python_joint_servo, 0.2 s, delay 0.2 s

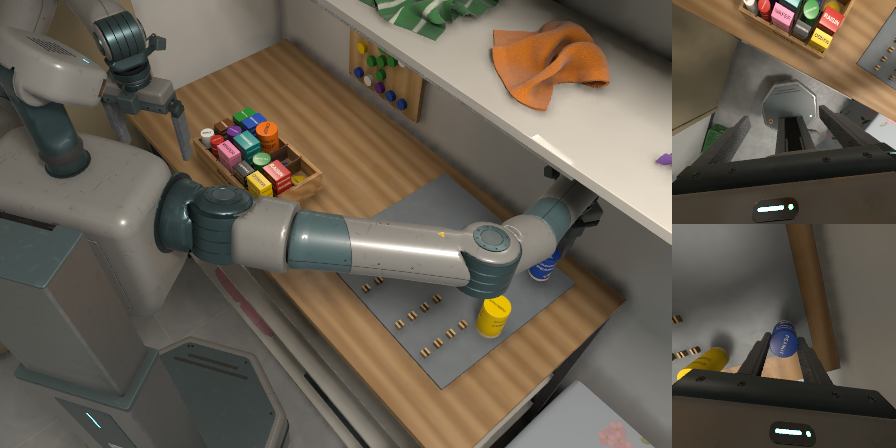R joints 69 86 -78 61 -87 81 -53, 423 -840 99, 0 -1 -100, 47 -88 0, 48. L joints 110 12 -72 137 -61 90 -52, 284 10 339, 0 0 -100, 0 -100 0, 128. Torso joints 691. Base. Camera -443 -583 1177, 60 17 -79, 28 -96 0
right.servo_j([1.211, 1.497, -1.370, 1.064, -1.524, 1.416, -0.931])
right.gripper.move(0.048)
left.servo_j([1.923, 0.204, -1.257, 2.386, -1.058, 1.569, -0.904])
left.gripper.move(0.128)
torso.move(0.691)
base.move(0.000, 0.000, 0.000)

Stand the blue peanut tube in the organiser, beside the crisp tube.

right.servo_j([1.232, 1.547, -1.318, 1.447, -1.574, 1.484, -0.585])
right.gripper.move(0.045)
